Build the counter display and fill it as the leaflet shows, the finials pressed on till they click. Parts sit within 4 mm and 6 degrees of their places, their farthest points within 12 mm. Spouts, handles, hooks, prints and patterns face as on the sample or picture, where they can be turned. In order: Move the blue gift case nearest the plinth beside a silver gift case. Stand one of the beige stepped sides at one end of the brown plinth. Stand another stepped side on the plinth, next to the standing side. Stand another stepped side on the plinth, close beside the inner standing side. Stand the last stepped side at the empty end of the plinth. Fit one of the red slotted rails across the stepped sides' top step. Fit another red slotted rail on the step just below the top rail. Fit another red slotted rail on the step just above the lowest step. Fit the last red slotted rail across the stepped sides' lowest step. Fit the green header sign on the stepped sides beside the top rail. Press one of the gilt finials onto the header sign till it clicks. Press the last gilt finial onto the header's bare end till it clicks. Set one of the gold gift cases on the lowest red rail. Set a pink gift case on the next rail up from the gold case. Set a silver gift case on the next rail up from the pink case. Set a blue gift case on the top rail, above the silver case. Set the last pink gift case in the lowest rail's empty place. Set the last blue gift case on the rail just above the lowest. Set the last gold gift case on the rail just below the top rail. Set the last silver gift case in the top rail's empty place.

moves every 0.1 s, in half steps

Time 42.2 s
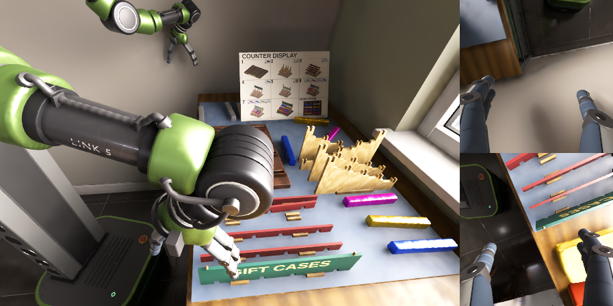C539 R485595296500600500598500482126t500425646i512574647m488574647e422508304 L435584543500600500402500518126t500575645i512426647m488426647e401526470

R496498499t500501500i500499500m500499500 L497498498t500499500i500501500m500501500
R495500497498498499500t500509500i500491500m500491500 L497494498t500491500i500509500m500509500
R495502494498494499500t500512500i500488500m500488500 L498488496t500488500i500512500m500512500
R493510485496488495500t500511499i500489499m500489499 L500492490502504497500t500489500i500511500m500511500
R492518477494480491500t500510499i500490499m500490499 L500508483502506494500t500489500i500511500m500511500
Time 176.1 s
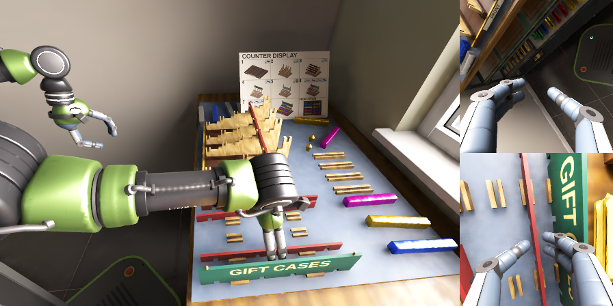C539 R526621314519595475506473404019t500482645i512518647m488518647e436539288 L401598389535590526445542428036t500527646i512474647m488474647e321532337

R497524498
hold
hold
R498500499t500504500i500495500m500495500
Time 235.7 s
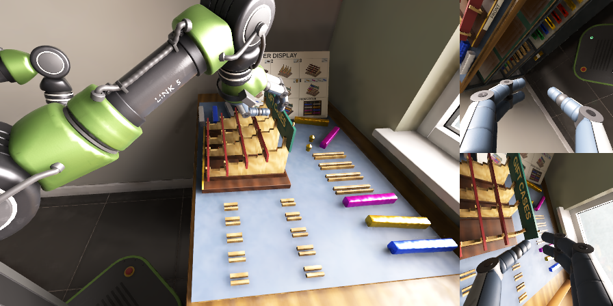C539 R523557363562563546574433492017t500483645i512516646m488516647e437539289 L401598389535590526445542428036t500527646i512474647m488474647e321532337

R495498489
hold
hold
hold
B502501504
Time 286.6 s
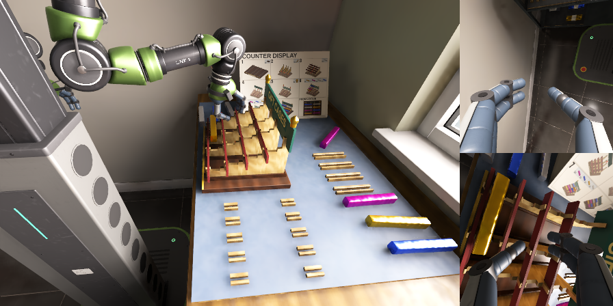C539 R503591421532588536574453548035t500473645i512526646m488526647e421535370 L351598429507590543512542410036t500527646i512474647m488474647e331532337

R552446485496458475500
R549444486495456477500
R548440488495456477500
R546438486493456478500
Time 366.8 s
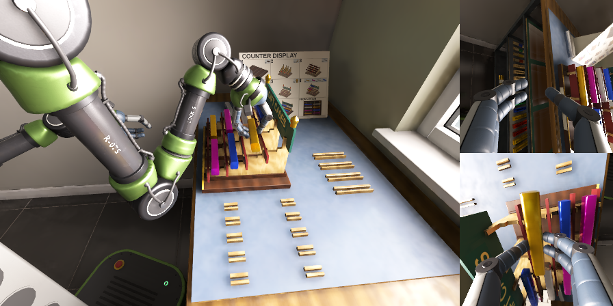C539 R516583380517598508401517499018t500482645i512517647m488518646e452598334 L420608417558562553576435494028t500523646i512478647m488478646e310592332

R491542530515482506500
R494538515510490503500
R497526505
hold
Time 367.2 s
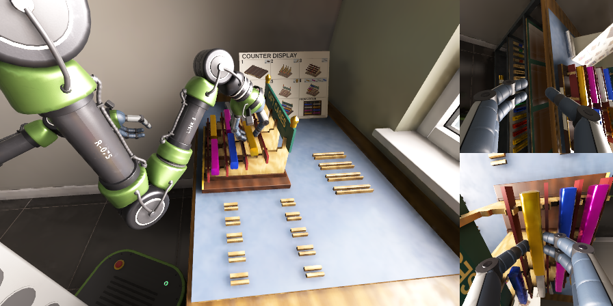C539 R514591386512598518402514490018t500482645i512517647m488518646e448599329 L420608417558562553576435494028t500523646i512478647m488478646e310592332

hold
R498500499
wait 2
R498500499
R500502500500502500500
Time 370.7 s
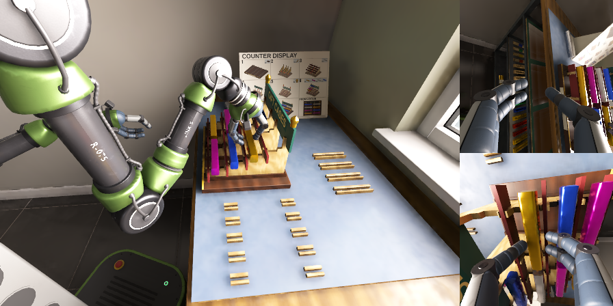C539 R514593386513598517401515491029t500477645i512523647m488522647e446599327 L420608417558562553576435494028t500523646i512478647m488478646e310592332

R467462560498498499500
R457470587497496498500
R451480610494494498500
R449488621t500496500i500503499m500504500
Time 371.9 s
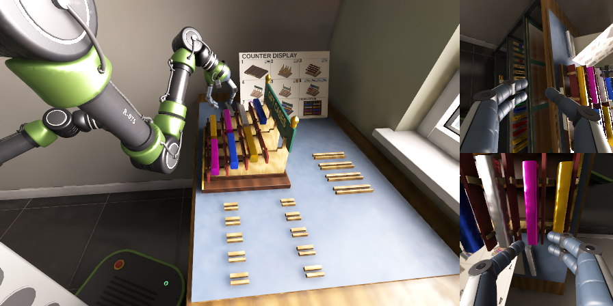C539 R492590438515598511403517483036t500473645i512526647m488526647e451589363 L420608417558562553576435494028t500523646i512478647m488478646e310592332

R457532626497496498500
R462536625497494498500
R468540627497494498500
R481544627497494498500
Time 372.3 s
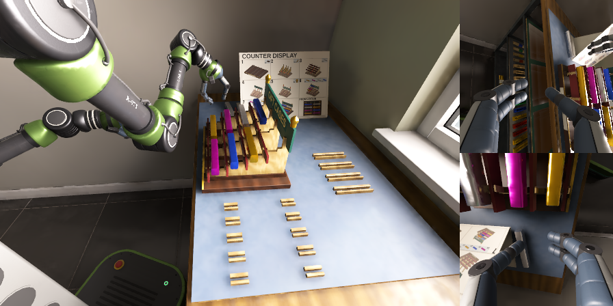C539 R485597461516598508404517480036t500473645i512526647m488526647e449582376 L420608417558562553576435494028t500523646i512478647m488478646e310592332

R500544625497496498500
R523542619498496499500
R553534604498498499500
R575526585498498499500
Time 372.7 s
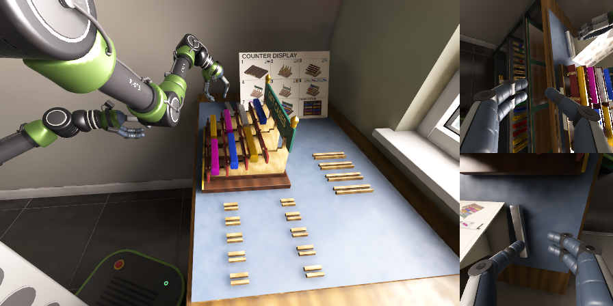C539 R486604481517598506404518477036t500473645i512526647m488526647e450570390 L419608417558562553576435494028t500523646i512478647m488478646e310592331

R578524560
R567524540
R545526520500500500500
R526524509
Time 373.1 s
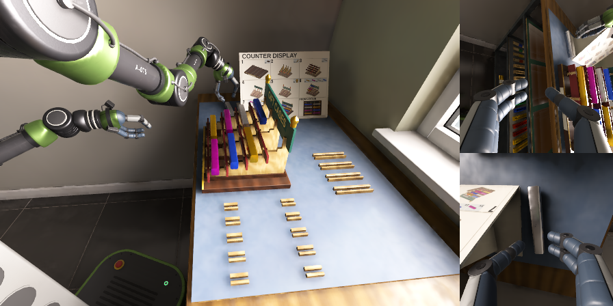C539 R497608490517598505404518477036t500473645i512526647m488526647e455559398 L420608417558562553576435494028t500523646i512478647m488478646e310592331

R510518500
hold
hold
hold
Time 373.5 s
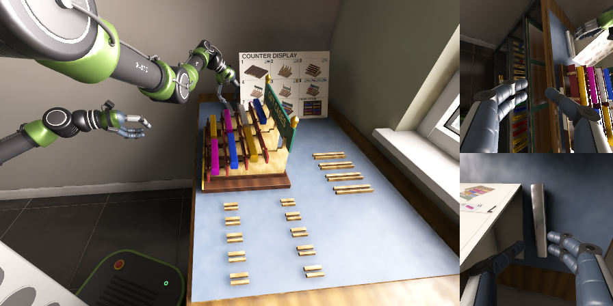C539 R498611490517598504404518477036t500473645i512526647m488526647e456558398 L420608417558562553576435494028t500523646i512478647m488478646e310592331

hold
R498504499
R498514499
R498528499
R500538497
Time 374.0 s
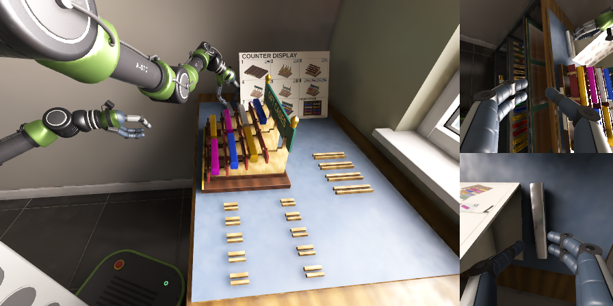C539 R498613490517598505404518477036t500473645i512526647m488526647e456558399 L420608417558562553576435494028t500523646i512478647m488478646e310592331

R500544497
R500542497
R500536497
R500528497
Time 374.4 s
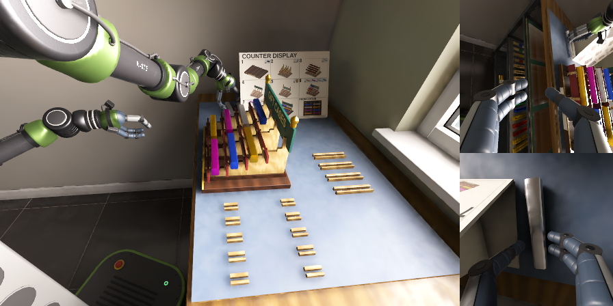C539 R498620490517598504404518477036t500473645i512526647m488526647e456557399 L420608417558562553576435494028t500523646i512478647m488478646e310592331

hold
R500508497
hold
Rt500504500i500495500m500496500
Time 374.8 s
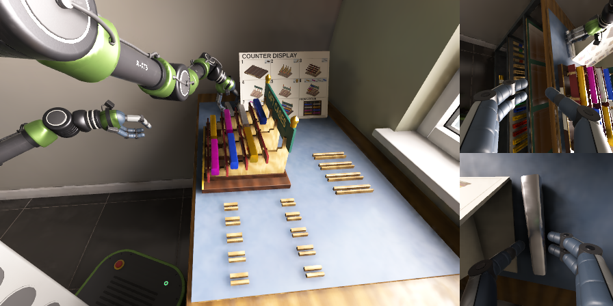C539 R498622490517598504404518477036t500473645i512526647m488526647e456557400 L420608417558562553576435494028t500523646i512478647m488478646e310592331

Rm500495500
Rt500504500i500495500m500495500
Rt500504500i500495500m500495500
Rt500504500i500495500m500495500
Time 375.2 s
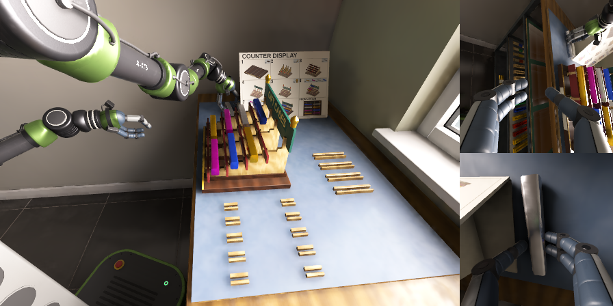C539 R498622490517598505404518477027t500477645i512521647m488521647e456557400 L420608417558562553576435494028t500523646i512478647m488478646e310592331

Rt500504500i500494500m500495500
Rt500499500i500499500m500495500
Rt500502499i500498499m500498499
Rt500507498i500495498m500496498
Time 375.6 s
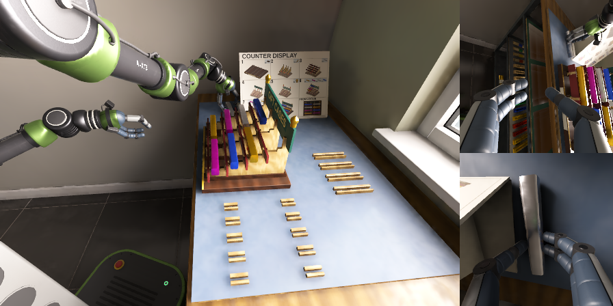C539 R498622490517598505404518477022t500478645i512518647m488517647e456557400 L420608417558562553576435494028t500523646i512478647m488478646e310592331

Rt500512496i500492497m500494497
R500496497i500492497m500493497
R498486496i500491497m500492497
R496474495
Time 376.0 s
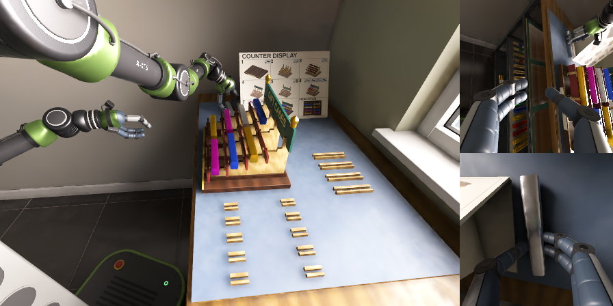C539 R498622490517598505404518477019t500481644i512517647m488517646e456557399 L420608417558562553576435494028t500523646i512478647m488478646e310592331

R489452492498500499500
R479432485498500496500
R464412472497500493500
R454396458497502490500
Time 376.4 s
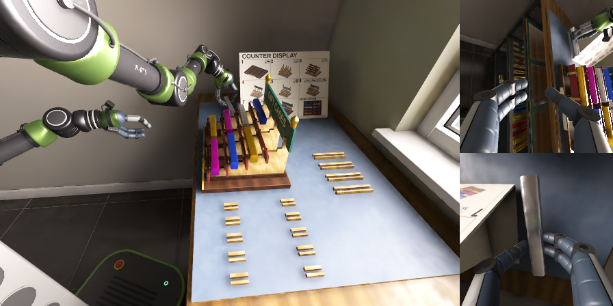C539 R496615489518598504405519477019t500481644i512517647m488517646e454561397 L420608417558562553576435494028t500523646i512478647m488478646e310592331

R455390439495504489500
R467390422495504489500
R487400405495504489500
R505410393497506490500
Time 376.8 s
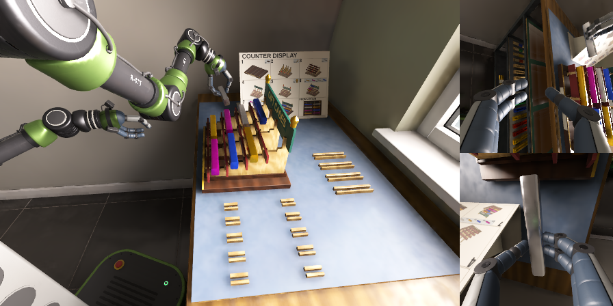C539 R490595478525597502406525478019t500481644i512517647m488517646e450570390 L419608417558562553576435494028t500523646i512478647m488478646e310592331

R522422383499506492500
R535432378500506493500
R545444375499506494500
R550454371499506494500
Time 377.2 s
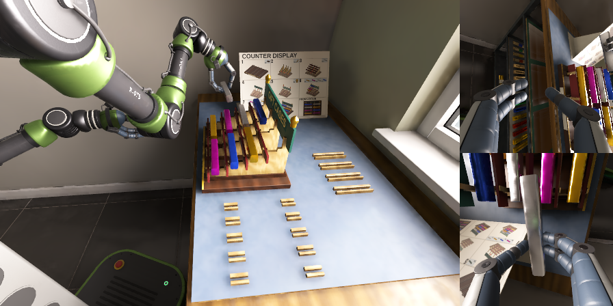C539 R495584459529596502406529481019t500481644i512517647m488517646e451578381 L420608417558562553576435494028t500523646i512478647m488478646e310592331

R554464369501506496500
R558470367502506494500
R558478367502506494500
R560484368502506494500
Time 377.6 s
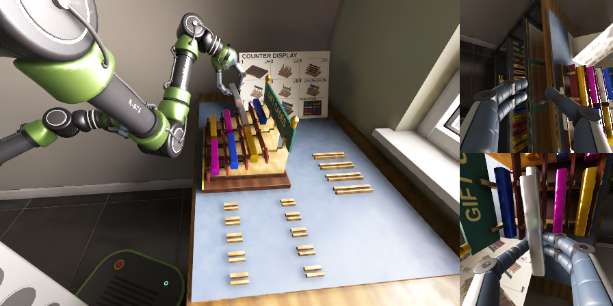C539 R504579438531595502406531484019t500481644i512517647m488517646e454586369 L420608417558562553576435494028t500523646i512478647m488478646e310592331

R560490368503506495500
R561494369503506495500
R561500369503506495500
R563504370502504494500
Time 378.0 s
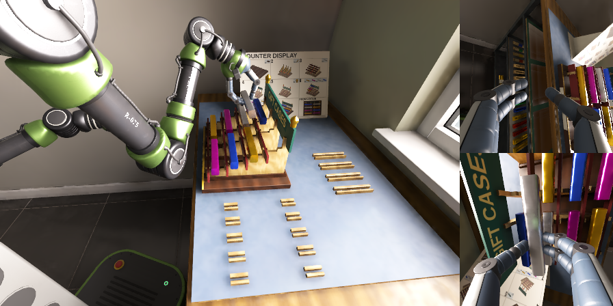C539 R514577418534594503407534488019t500481644i512517647m488517646e456592357 L420608417558562553576435494028t500523646i512478647m488478646e310592331

R562510375502504494500
R559514380502504494500
R551522397502504497500
R539526417502504497500
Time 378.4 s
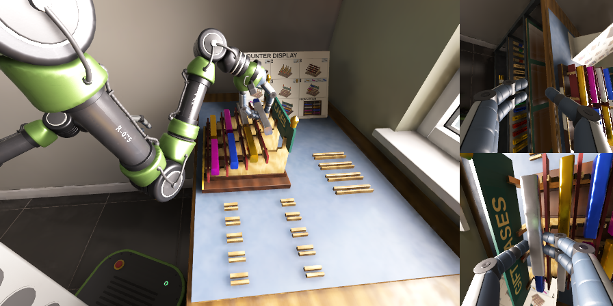C539 R523579400536593504407536490019t500481644i512517647m488517646e455596343 L420608417558562553576435494028t500523646i512478647m488478646e310592332

R525530447
R511530471
R504522488
hold
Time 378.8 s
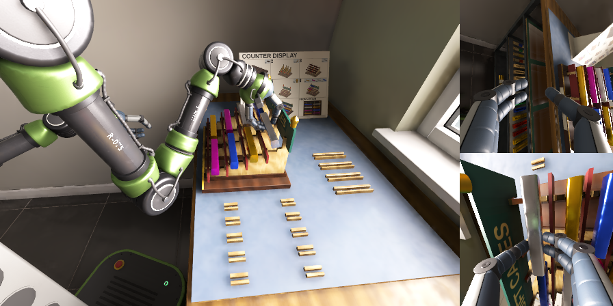C539 R528585392537593504408537491019t500481644i512517647m488517646e453597337 L420608417558562553576435494028t500523646i512478647m488478646e310592332

hold
hold
hold
hold
R496502499497502498500
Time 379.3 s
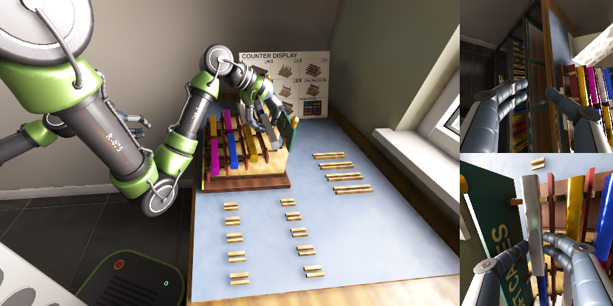C539 R528585392537593504408537491019t500481644i512517647m488517646e452598336 L420608417558562553576435494028t500523646i512478647m488478646e310592332

R496506499494502498500
R496510499494502498500
R497512500
R498512499
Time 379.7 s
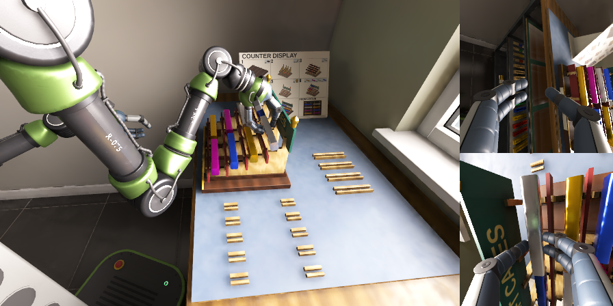C539 R527587392538592501408538491019t500481644i512517647m488517646e452598336 L420608417558562553576435494028t500523646i512478647m488478646e310592332

R498512499
R498512499
R498514499
R498514499
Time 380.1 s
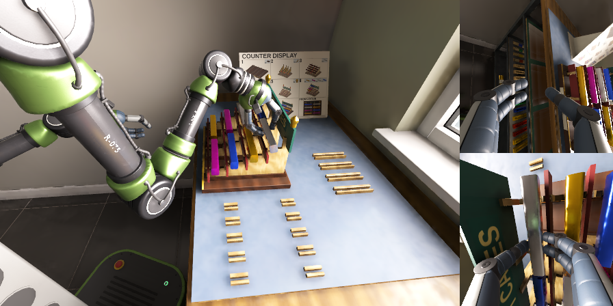C539 R528589392538592501408538491019t500481644i512517647m488517646e451598335 L420608417558562553576435494028t500523646i512478647m488478646e310592332

R498514499
R500514497
R500512497
R500498497
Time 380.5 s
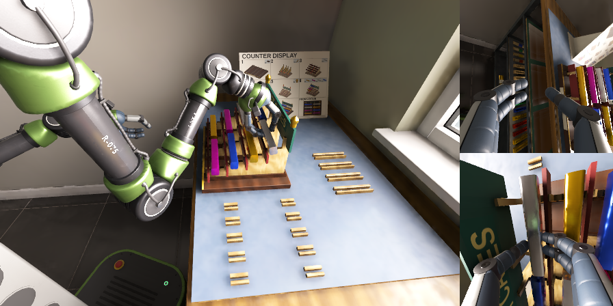C539 R527591392538592501408538491019t500480645i512516646m488516645e450598334 L419608417558562553576435494028t500523646i512478647m488478646e310592332

hold
hold
hold
hold
hold
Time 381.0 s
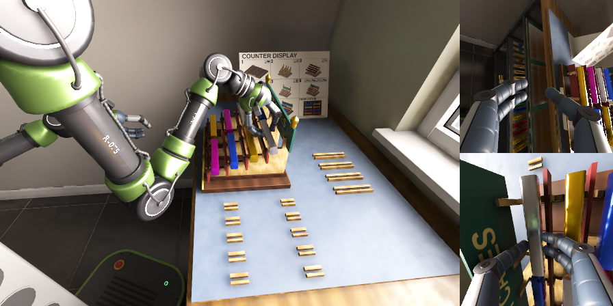C539 R528591392538592501408538491019t500481644i512517646m488517646e450598334 L420608417558562553576435494028t500523646i512478647m488478646e310592332

Rt500506498i500494498m500495498 Lt500505500i500495500m500495500
Rt500502500i500498500m500498500 Lt500511500i500489500m500489500
Rt500499500i500501500m500501500
Rt500498500i500502500m500502500
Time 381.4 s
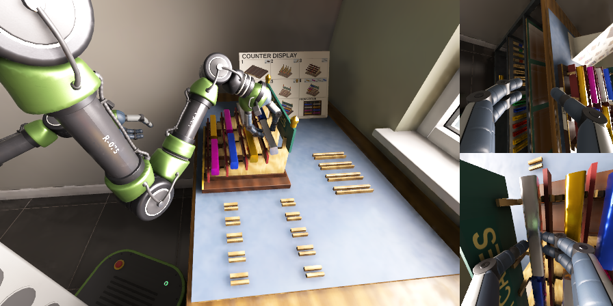C539 R528591392538592501408538491022t500479645i512517647m488517646e450598334 L420608417558562553576435494047t500533646i512468647m488468647e310592332

hold
hold
R497496498i500502500
R494490498m500502500
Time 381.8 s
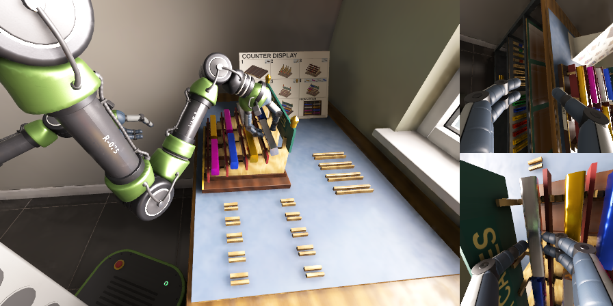C539 R527590392538592501408538491024t500478645i512519646m488518646e450598334 L420608417558562553576435494050t500534646i512467647m488467647e310592332

R490478500
R486458502i500503500m500502500
R487436508499502504500i500502500
R496412519500502510500m500502500
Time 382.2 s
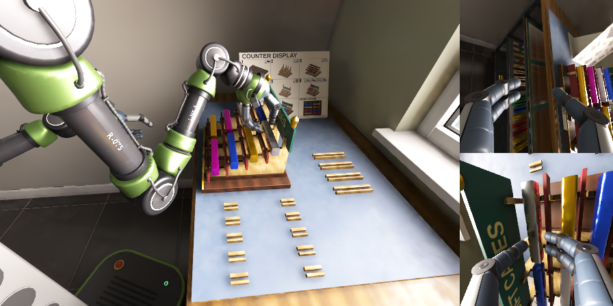C539 R526584393537593501408537491026t500478645i512521646m488521646e452597337 L420608417558562553576435494050t500534646i512467647m488467647e310592332

R511398533500502514500t500494501i500506500m500507501
R533392543500502517500t500488501i500512500m500512501
R553396550500502520500
R569402552500502520500
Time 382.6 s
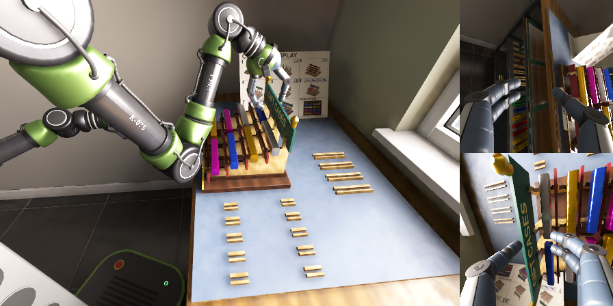C539 R530569399529596500405529492045t500468646i512531647m488530647e466590355 L420608417558562553576435494050t500534646i512467647m488467647e310592332

R581408552500502520500
R589414551500502520500
R593418552500502520500
R597420554502502518500
